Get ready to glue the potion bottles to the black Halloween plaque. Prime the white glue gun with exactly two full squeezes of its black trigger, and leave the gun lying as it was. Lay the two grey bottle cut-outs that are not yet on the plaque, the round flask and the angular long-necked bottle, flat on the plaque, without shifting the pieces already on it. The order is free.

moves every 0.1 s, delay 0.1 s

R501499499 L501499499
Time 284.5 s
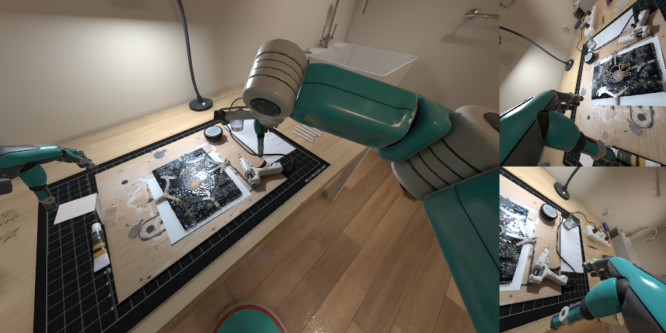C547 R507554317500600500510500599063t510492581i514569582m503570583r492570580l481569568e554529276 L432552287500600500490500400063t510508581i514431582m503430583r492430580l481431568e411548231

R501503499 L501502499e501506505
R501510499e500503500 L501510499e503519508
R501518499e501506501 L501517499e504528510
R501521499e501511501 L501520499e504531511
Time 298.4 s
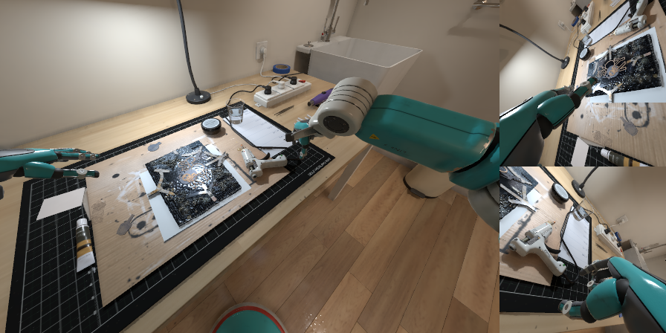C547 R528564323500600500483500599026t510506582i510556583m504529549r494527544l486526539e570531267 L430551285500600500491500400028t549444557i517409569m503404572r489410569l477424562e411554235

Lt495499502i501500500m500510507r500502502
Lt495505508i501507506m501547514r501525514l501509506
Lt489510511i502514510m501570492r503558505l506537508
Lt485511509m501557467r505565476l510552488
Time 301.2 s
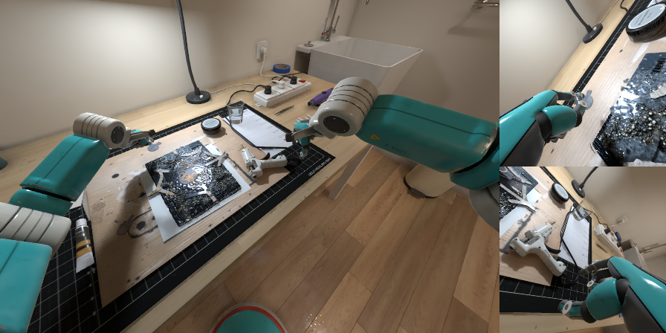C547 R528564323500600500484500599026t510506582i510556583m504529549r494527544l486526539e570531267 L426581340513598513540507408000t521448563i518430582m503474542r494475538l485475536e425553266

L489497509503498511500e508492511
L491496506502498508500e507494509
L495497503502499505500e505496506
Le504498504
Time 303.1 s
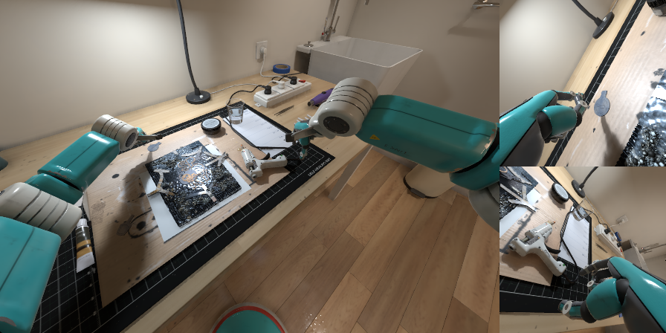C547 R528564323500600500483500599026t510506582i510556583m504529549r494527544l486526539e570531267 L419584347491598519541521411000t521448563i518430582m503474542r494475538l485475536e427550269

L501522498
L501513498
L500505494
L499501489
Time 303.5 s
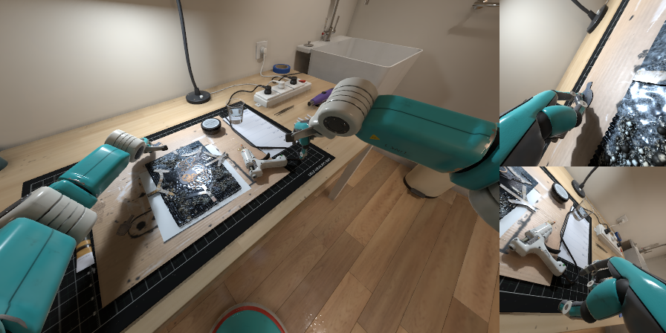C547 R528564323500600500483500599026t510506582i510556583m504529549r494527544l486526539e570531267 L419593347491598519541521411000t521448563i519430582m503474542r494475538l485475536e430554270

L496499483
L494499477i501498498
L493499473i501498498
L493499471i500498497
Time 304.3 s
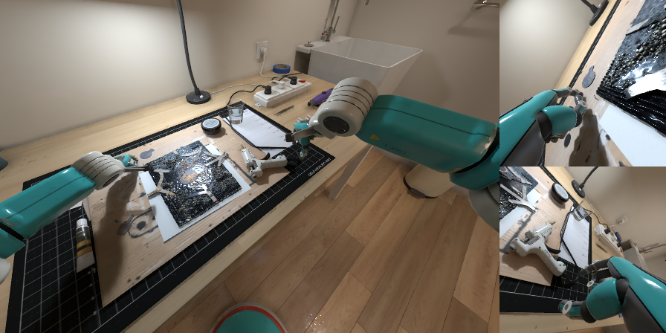C547 R528564323500600500483500599026t510506582i510556583m504529549r494527544l486526539e570531267 L413593328491598519541521411000t521448563i519427580m503474542r494475538l485475536e415551253

L496498481
L498498487
L499494493
L500489498500499500500
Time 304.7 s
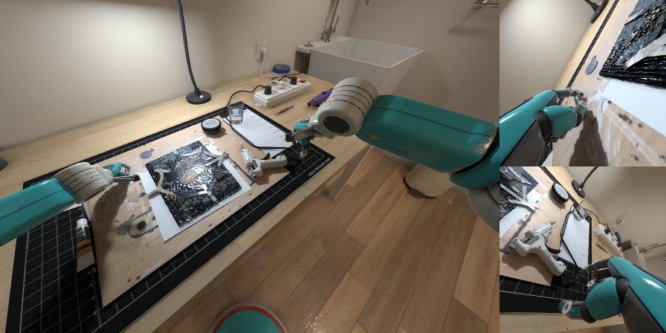C547 R528564323500600500483500599026t510506582i510556583m504529549r494527544l486526539e570531267 L411593321491598519541521411000t521448563i519427580m503474542r494475538l485475536e411546247

L500483503499494499500
L501480507498489498500
L501484510497486498500
L501488511497485497500
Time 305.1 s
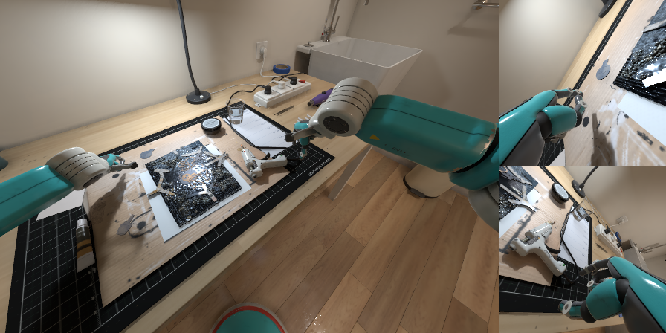C547 R528564323500600500483500599026t510506582i510556583m504529549r494527544l486526539e570531267 L411586323491598516551518416000t521448563i519427580m503474542r494475538l485475536e412545249

L501491511497484497500
L501492511497483497500
L501491511497483497500
L501491511497484497500
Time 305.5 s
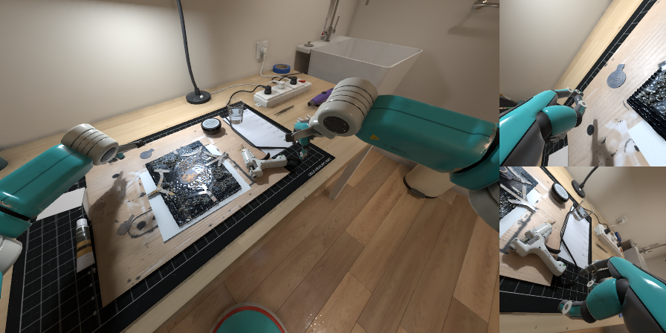C547 R528564323500600500484500599026t510506582i510556583m504529549r494527544l486526539e570531267 L411582328493599509571511430000t521448563i519427580m503474542r494475538l485475536e417550257

L501492511497484498500
L501492510497484498500
L501493508498487498500
L501495505499492499500
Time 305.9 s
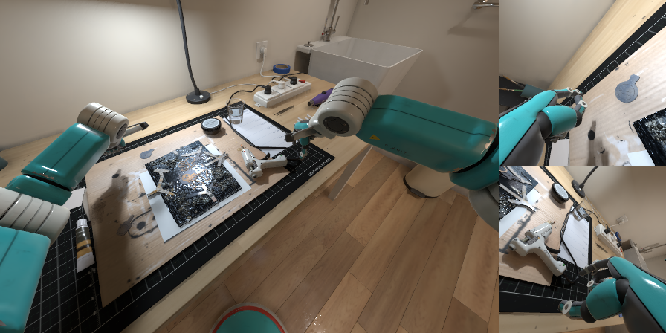C547 R528564323500600500484500599026t510506582i510556583m504529549r494527544l486526539e570531267 L411579334496600503586505449000t521448563i519427580m503474542r494475538l485475536e425550267

L501497501499496499500
hold
hold
L504501499501501501500
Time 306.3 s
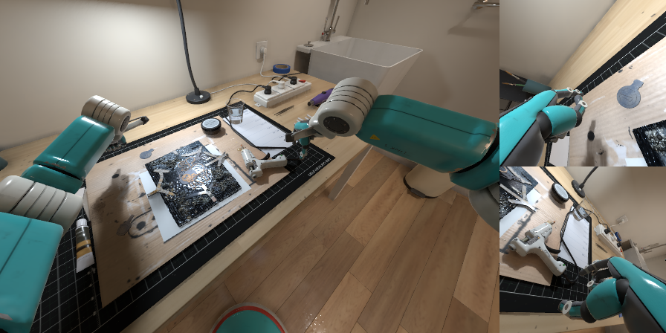C547 R528564323500600500484500599026t510506582i510556583m504529549r494527544l486526539e570531267 L411578335497600501588503453000t521448563i519427580m503474542r494475538l485475536e429548271

L508503501501503501500
L514505505501507501500
L519508508501510502500
L521514508501510502500
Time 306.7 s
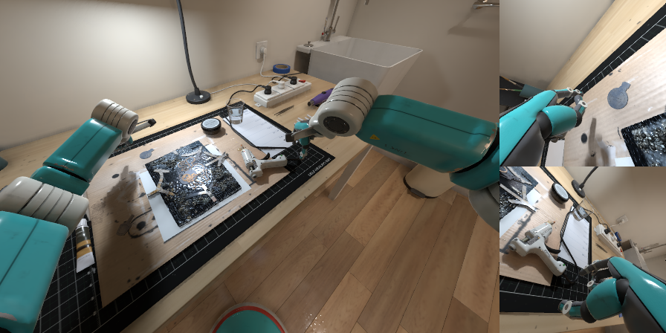C547 R528564323500600500484500599026t510506582i510556583m504529549r494527544l486526539e570531267 L415580337495600503585505447000t521448563i519427580m503474542r494475538l485475536e430549272

L520518507501509501500
L513520504501506501500
L505519500
L501514498
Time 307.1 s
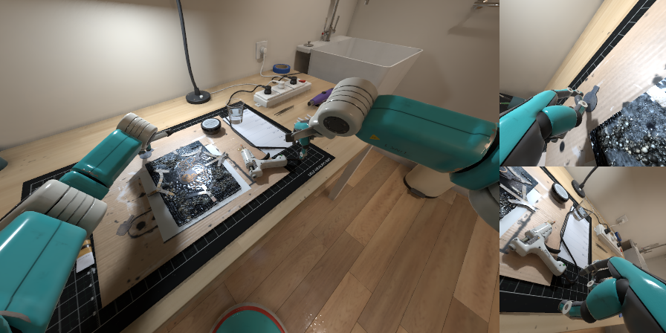C547 R528564323500600500483500599026t510506582i510556583m504529549r494527544l486526539e570531267 L422589340494600504578508438000t521448563i519427580m503474542r494475538l485475536e433553273

L500509497
L500504495
L499500492
L497499487e489499493
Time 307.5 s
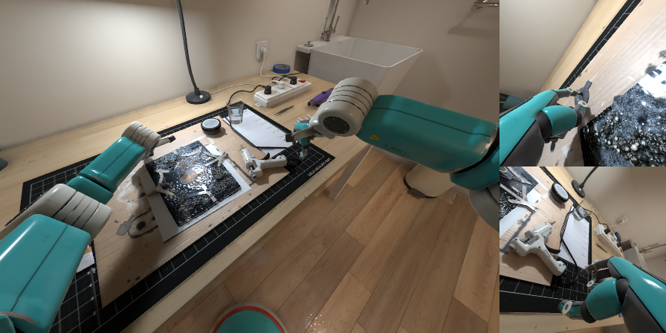C547 R528564323500600500484500599026t510506582i510556583m504529549r494527544l486526539e570531267 L421592340494600504578508438000t521448563i519426580m503474542r494475538l485475536e434555272

L495499483i499502501
L495499479
L494499478
L494499478i500502501
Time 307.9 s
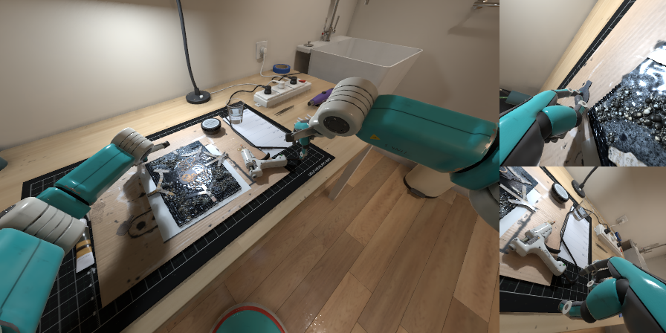C547 R528564323500600500483500599026t510506582i510556583m504529549r494527544l486526539e570531267 L419592332494600505578508438000t521448563i519427580m503474542r494475538l485475536e427555267

L494499478
L494500479
L495499482i499502500
L497499486
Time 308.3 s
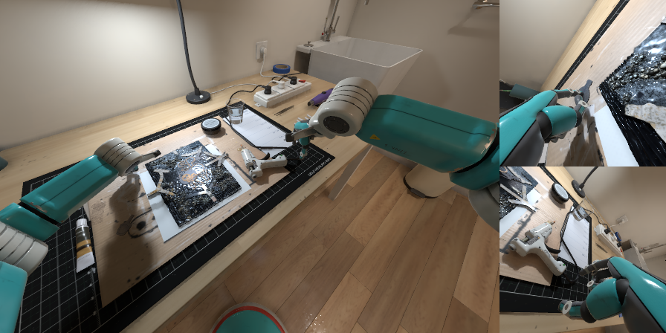C547 R528564323500600500483500599026t510506582i510556583m504529549r494527544l486526539e570531267 L416592324494600505578508438000t521448563i520427580m503474542r494475538l485475536e420554259

L498499491
L499494495
L500488499
L498480507499496499500i500499500
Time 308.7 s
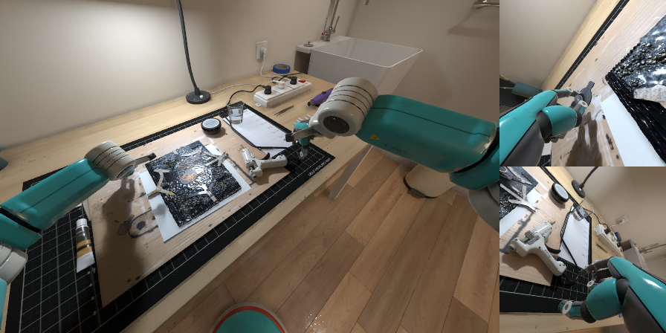C547 R528564323500600500483500599026t510506582i510556583m504529549r494527544l486526539e570531267 L416591321494600504578508438000t521448563i519429580m503474542r494475538l485475536e417552256

L494474514499492499500
L492476521499489499500
L491481523499488498500
L493486518500490498500
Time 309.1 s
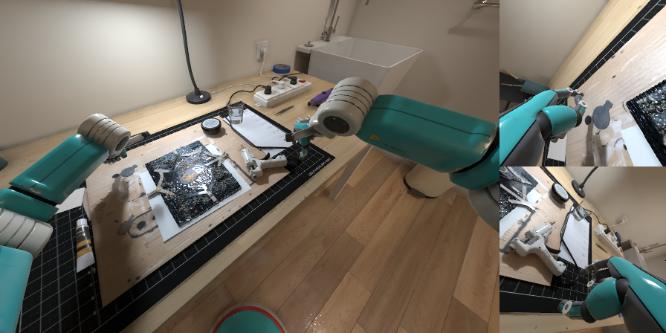C547 R528564323500600500483500599026t510506582i510556583m504529549r494527544l486526539e570531267 L413582327495600502584506447000t521448563i519428580m503474542r494475538l485475536e421551263

L496491510500494500500
L498495503500497501500
hold
hold
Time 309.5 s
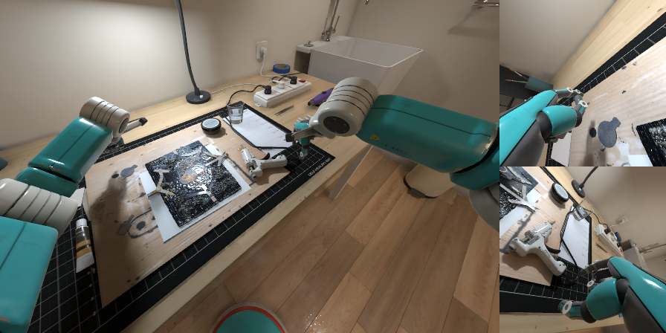C547 R528564323500600500484500599026t510506582i510556583m504529549r494527544l486526539e570531267 L410578333496600501590504456000t521448563i519427580m503474542r494475538l485475536e427548270

hold
Lt500501501
Lt499511510i497501500m500500501r500500501
Lt496529518i494502500m501499503r500500502
Lt492549516i494502500m501499505r500499503l500500502
Lt491547508i495502500m501498506r500499503l501499502
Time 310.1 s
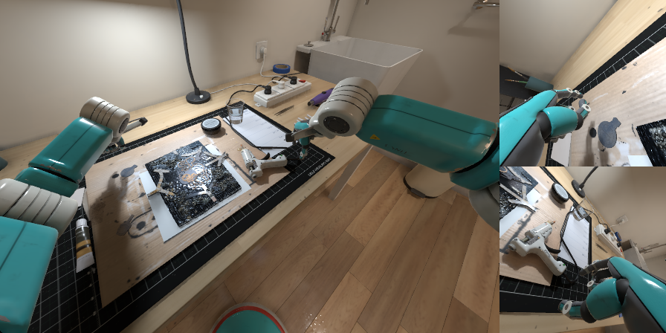C547 R528564323500600500484500599026t510506582i510556583m504529549r494527544l486526539e570531267 L410578333496600501590504456000t521458572i516429580m504474543r494475539l485475536e427548270

Lt493534500i497501500r500499503l501499502
Lt495517497i498501500l500499502
Lt497507498
Ll500500501
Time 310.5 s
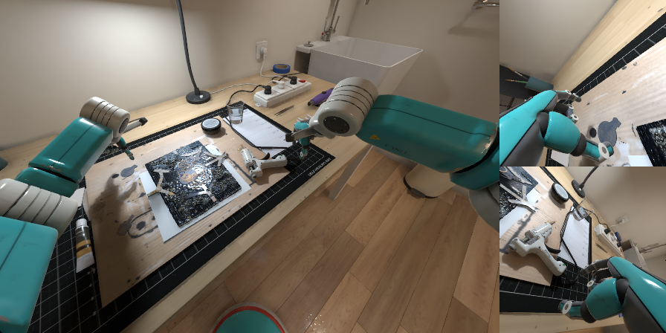C547 R528564323500600500484500599026t510506582i510556583m504529549r494527544l486526539e570531267 L410578333496600501590504456044t511505580i511430580m504472549r494474543l486474539e427548270

L501500498t500496497i500508495
L501502498t500488493i500512493
L501504498i500511493
L501506498t500490495i500510497
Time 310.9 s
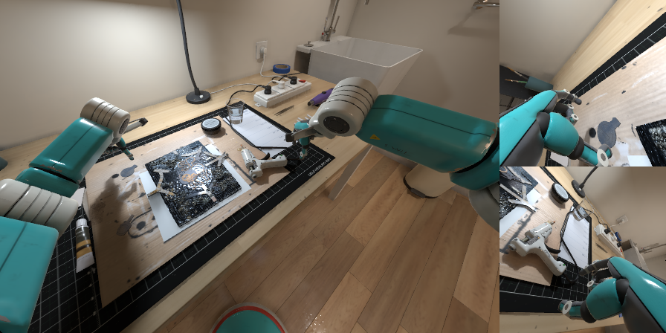C547 R528564323500600500484500599026t510506582i510556583m504529549r494527544l486526539e570531267 L410579333496600501590504456037t510502577i510439576m504472549r494474543l486474540e427549270

L501508498t500490498i500509499
L501508499t500493499i500505500
L501507499i500503500
L501507498
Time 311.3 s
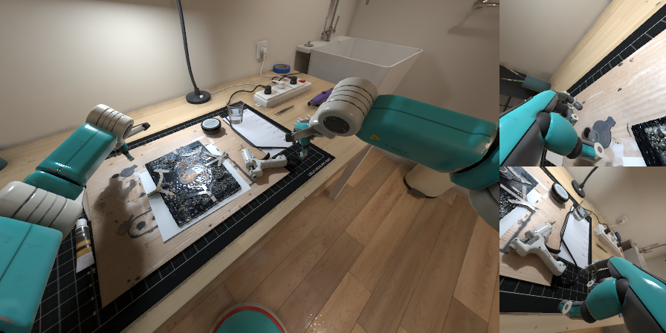C547 R528564323500600500483500599026t510506582i510556583m504529549r494527544l486526539e570531267 L410582333496600501590504456020t510491572i510449573m504472549r494474543l486474540e428550270

L501507498
L501507498t500499500
L501508498t500497499i501506498l500500499
L501508498t500499500i500501500l501500500
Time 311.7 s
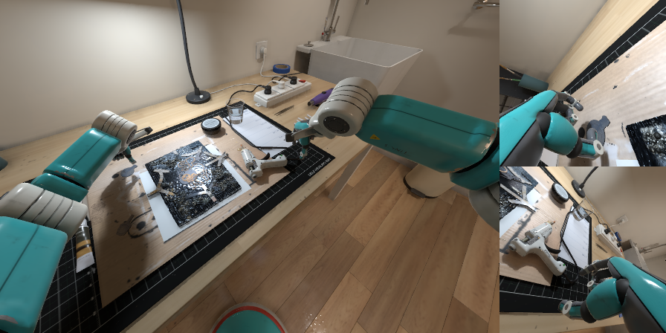C547 R528564323500600500483500599026t510506582i510556583m504529549r494527544l486526539e570531267 L410586334496600501590504456017t510488572i510451573m504472549r494474543l486474540e429551270

L501509499i500499500
L501510499
L501510498
L501510497
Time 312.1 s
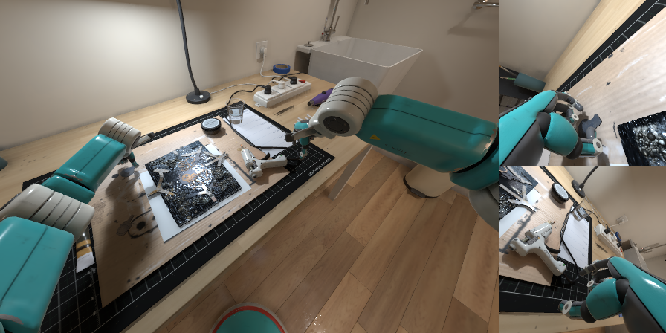C547 R528564323500600500484500599026t510506582i510556583m504529549r494527544l486526539e570531267 L410590334496600501590504456015t510487572i511452573m504472549r494474543l487474539e430553271

L501507497
hold
Lt501500501
hold
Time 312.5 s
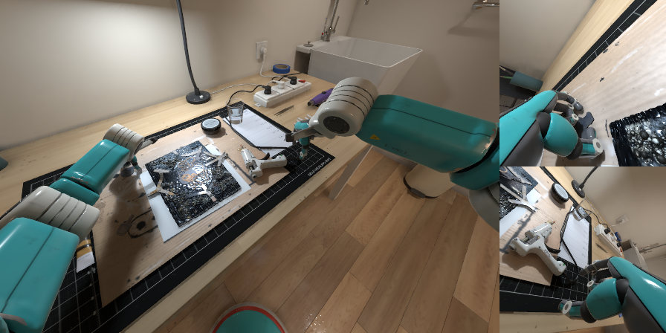C547 R528564323500600500484500599026t510506582i510556583m504529549r494527544l486526539e570531267 L410593334496600501590504456015t510487571i511451573m504472549r494474543l487474539e431554271

Lt501501501
Lt501495501i500505500
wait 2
L500501498i501505500
hold
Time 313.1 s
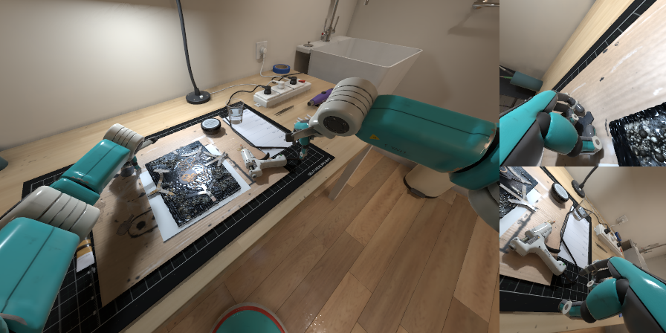C547 R528564323500600500483500599026t510506582i510556583m504529549r494527544l486526539e570531267 L410593334496600501590504456010t510484572i511455573m504472549r494474543l487474539e431554271

Lt500500501i500504500
Lt500503500i500504500
Li500504500
Li500504501
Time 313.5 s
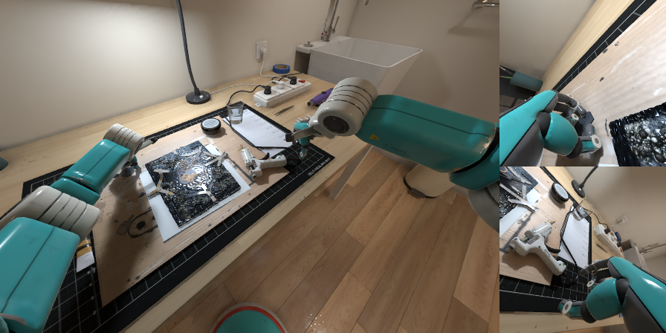C547 R528564323500600500483500599026t510506582i510556583m504529549r494527544l486526539e570531267 L410593334496600501590504456008t510483572i512460573m505472549r494474543l487474539e431554271

Li500504501
Lt500501501i500504501
Li500504500
Lt500497500i500501499
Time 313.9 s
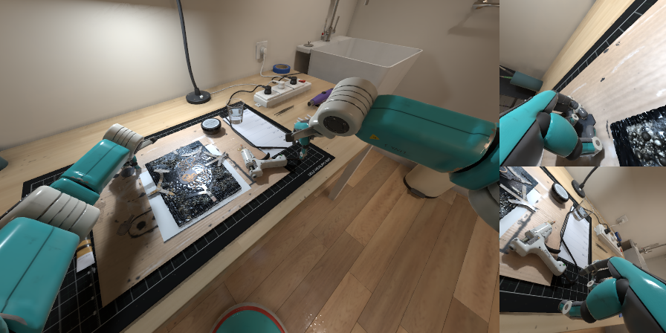C547 R528564323500600500483500599026t510506582i510556583m504529549r494527544l486526539e570531267 L410593334496600501590504456007t511485571i512464572m505472549r494474543l487474539e431554271

Lt501493499i501503498m500500498r500500499l500500499
Lr500500498l500500498
Li501505498
Lm500500498r500500498l500500498
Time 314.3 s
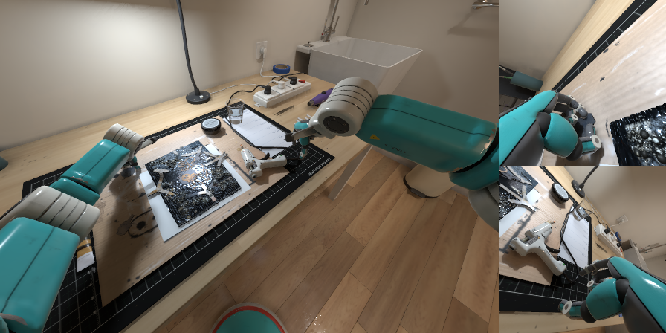C547 R528564323500600500484500599026t510506582i510556583m504529549r494527544l486526539e570531267 L410593334496600501590504456006t511483571i513463573m505471547r494474542l486474538e431554271

hold
hold
L500498499t500496499m500500498r500499499l500500499
L500494499
L501486498
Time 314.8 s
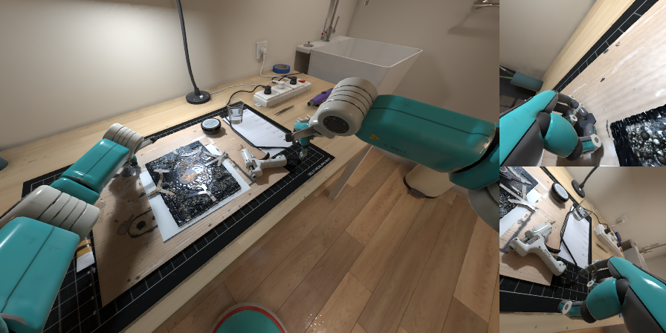C547 R528564323500600500483500599026t510506582i510556583m504529549r494527544l486526539e570531267 L410593334496600501590504456006t511483572i513464573m505471545r494474540l486474536e431554271

L504480497m500499499r500499499l500499499
L514481501500502500500t500497499i500504498
L526485506500504500500m500500501l500499500
L536491510500506500500
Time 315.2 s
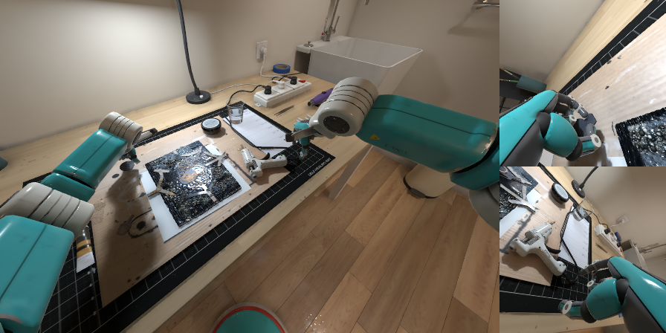C547 R528564323500600500484500599026t510506582i510556583m504529549r494527544l486526539e570531267 L414586335496600501589504454006t511483572i512464573m505471543r494472539l486473535e430552271

L540497511500506500500r499500501
L535502509500505500500
L528506506
L518506503501502500500
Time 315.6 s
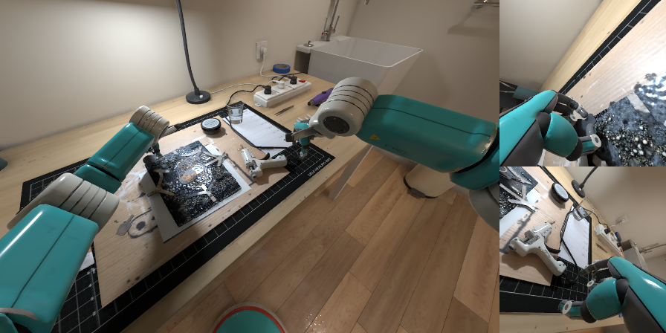C547 R528564323500600500484500599026t510506582i510556583m504529549r494527544l486526539e570531267 L429586340496600501585504447006t511483572i512464573m505471545r493473540l486473536e437552275

L511505501
L505503499
hold
hold
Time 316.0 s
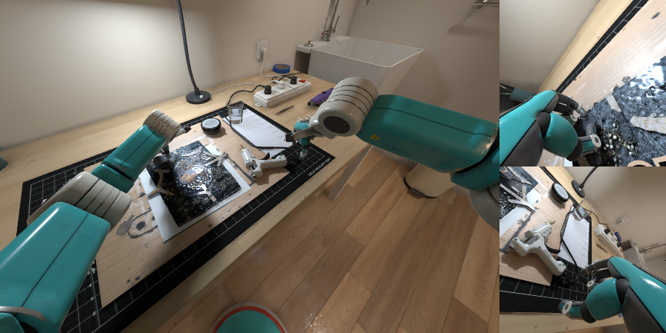C547 R528564323500600500484500599026t510506582i510556583m504529549r494527544l486526539e570531267 L433588341496600502584504446006t511483572i512464573m505471545r493473540l486473536e441553277

hold
hold
hold
L499499498
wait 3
L501501497
L501504497
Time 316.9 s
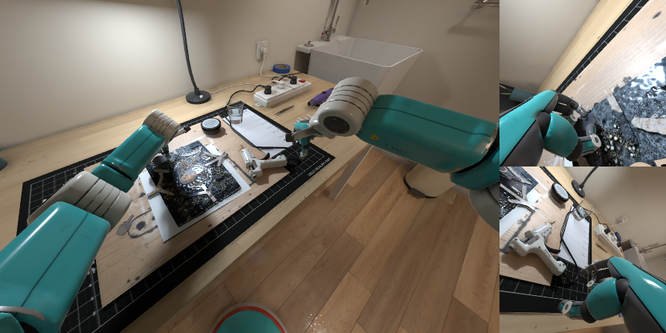C547 R528564323500600500483500599026t510506582i510556583m504529549r494527544l486526539e570531267 L433588341496600502584504446006t511483572i512464573m505471545r493473540l486473536e441553277

L501504497
L501504497t500498499i501503498
Lt500499500i500501500
Lt500501500i500499500
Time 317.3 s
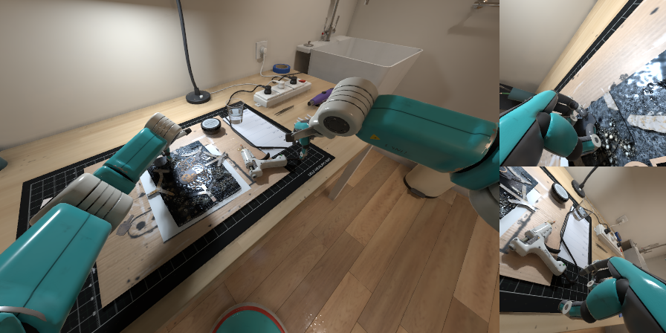C547 R528564323500600500483500599026t510506582i510556583m504529549r494527544l486526539e570531267 L433590341496600502584504446006t511483572i512464573m505471545r493473540l486473536e441554276

Lt500504500i500497500
Lt499506500i499494500
Lt500502500i499491500m500500502r500500501l500500501
Lt500498500m500500503
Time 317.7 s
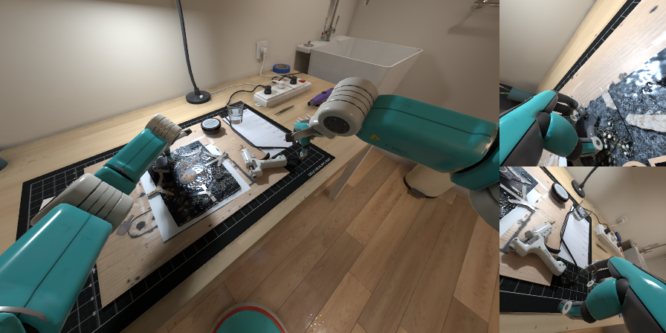C547 R528564323500600500483500599026t510506582i510556583m504529549r494527544l486526539e570531267 L433590341496600502584504446011t511487572i512461573m505471545r493473540l486473536e441554276

Lm500500503r500500501
Lt500497500r500500501l500500501
Lm500500501r500500501
Lr500500501l500500501
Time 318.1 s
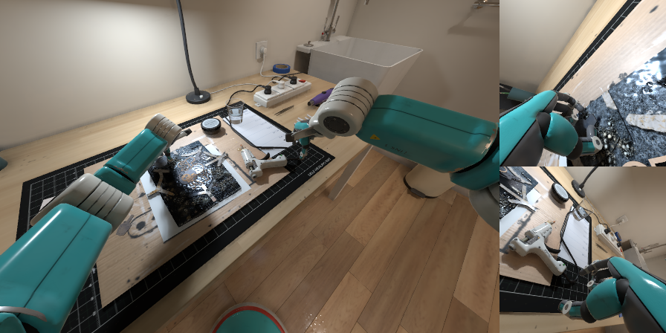C547 R528564323500600500483500599026t510506582i510556583m504529549r494527544l486526539e570531267 L433590341496600502584504446012t511485572i511454573m505471548r493473541l485473537e441554276

Lr500500501
Lr500500501
L500498498m500500501
L500493498
L501488496500499500500t500501500e498493502
L500482487500497500500
L498479475500495500500
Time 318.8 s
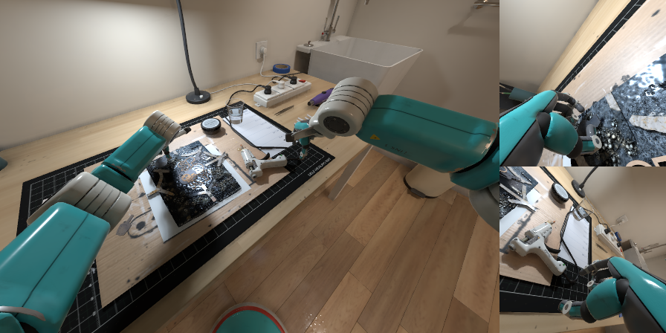C547 R528564323500600500484500599026t510506582i510556583m504529549r494527544l486526539e570531267 L433588341496600502585504447011t511484572i511454573m505471549r493473542l485473538e440553277

L496485462500491499500
L495492452500488500500
L495495448500487500500
L494496447500487500500
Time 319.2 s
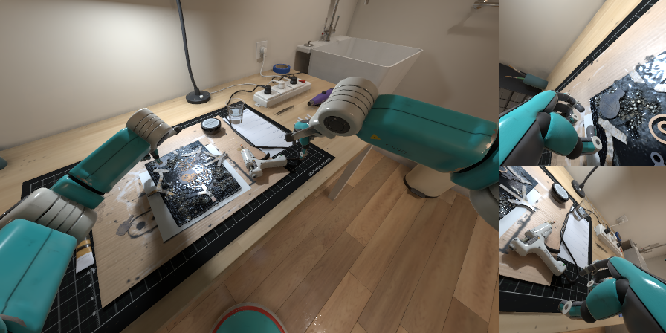C547 R528564323500600500484500599026t510506582i510556583m504529549r494527544l486526539e570531267 L432582326496600502590504458012t511485572i511454573m505471549r493473543l485473538e429554268

L495495448500487500500e473487476
L495495449500487500500e472470479
L495497453499488500500e477468481
L496498459499490499500e485474484
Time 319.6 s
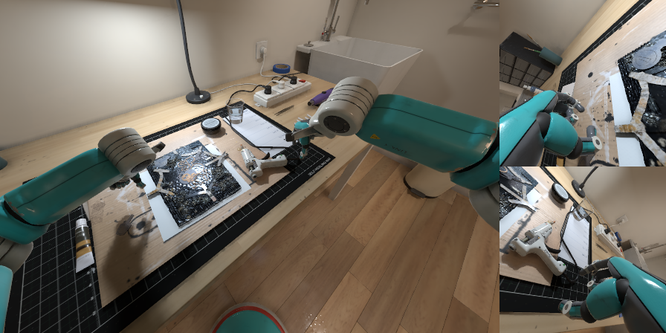C547 R528564323500600500483500599026t510506582i510556583m504529549r494527544l486526539e570531267 L430580305496600502597505475012t511485572i511454573m505471549r493473543l485473538e417549257

L497498471499493499500
L498498482499495500500
L500499491
L500499497500499500500
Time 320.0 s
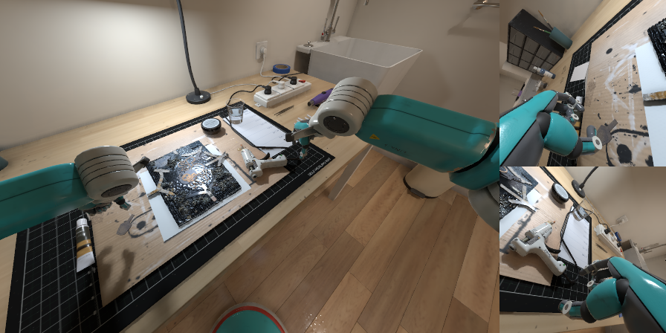C547 R528564323500600500483500599026t510506582i510556583m504529549r494527544l486526539e570531267 L428579292496600500599504486012t511485572i511454573m505471549r493473543l485473538e412541251

hold
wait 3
L501500499
L502500500
hold
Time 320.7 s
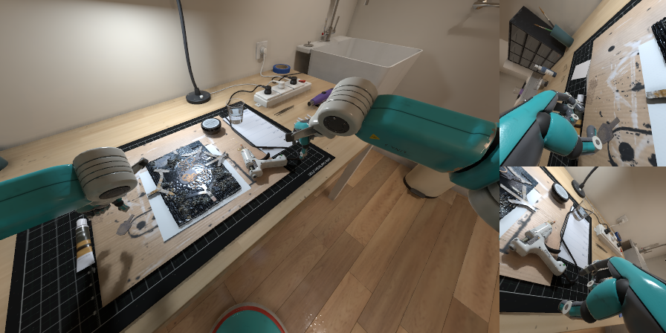C547 R528564323500600500483500599026t510506582i510556583m504529549r494527544l486526539e570531267 L428579292496600500599504487012t511485572i511454573m505471549r493473543l485473538e412541251

hold
hold
L500503499
L500509499
L500517499
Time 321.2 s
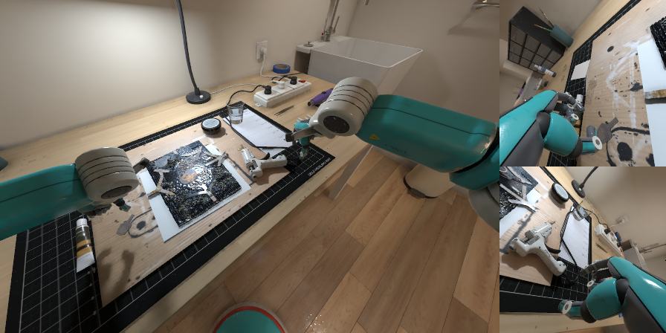C547 R528564323500600500484500599026t510506582i510556583m504529549r494527544l486526539e570531267 L428580292496600500599504487012t511485572i511454573m505471549r493473543l485473538e412541251

L500524499
L501523500
L501519500
L501514499
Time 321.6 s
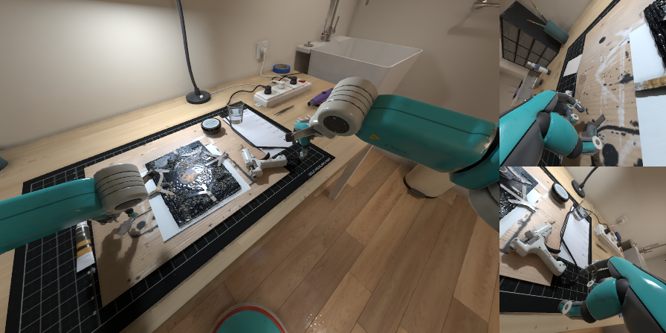C547 R528564323500600500483500599026t510506582i510556583m504529549r494527544l486526539e570531267 L428588292496600500599504487012t511485572i511454573m505471549r493473543l485473538e413545252

L501509498500501500500
L500504499
hold
hold
